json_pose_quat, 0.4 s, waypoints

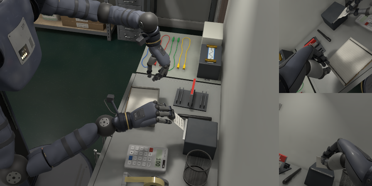R 618 -73 143, 77 41 -48, 55 -6 83, 0, tips 15 41 124, 20 52 125, 4 55 126, -13 59 121, -27 51 109. L 550 132 134, -33 -2 -94, -91 29 31, 7, tips 15 -36 124, 21 -57 125, 4 -58 125, -13 -59 122, -27 -60 109. Camera 592 -794 883, -8 74 -67, 99 10 0
{"right": {"position": [0.618, -0.073, 0.143], "rotation": [0.189, 0.556, 0.657, 0.472], "gripper": 0.000, "thumb": [0.015, 0.041, 0.124], "index": [0.020, 0.052, 0.125], "middle": [0.004, 0.055, 0.126], "ring": [-0.013, 0.059, 0.121], "little": [-0.027, 0.051, 0.109]}, "left": {"position": [0.550, 0.132, 0.134], "rotation": [0.141, 0.590, -0.790, -0.090], "gripper": 0.007, "thumb": [0.015, -0.036, 0.124], "index": [0.021, -0.057, 0.125], "middle": [0.004, -0.058, 0.125], "ring": [-0.013, -0.059, 0.122], "little": [-0.027, -0.060, 0.109]}}

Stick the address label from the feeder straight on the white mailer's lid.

{"right": {"position": [0.616, -0.068, 0.144], "rotation": [0.188, 0.556, 0.657, 0.474], "thumb": [0.017, 0.049, 0.121], "index": [0.020, 0.044, 0.123], "middle": [0.004, 0.051, 0.124]}, "left": {"thumb": [0.015, -0.035, 0.124], "index": [0.021, -0.058, 0.125]}}
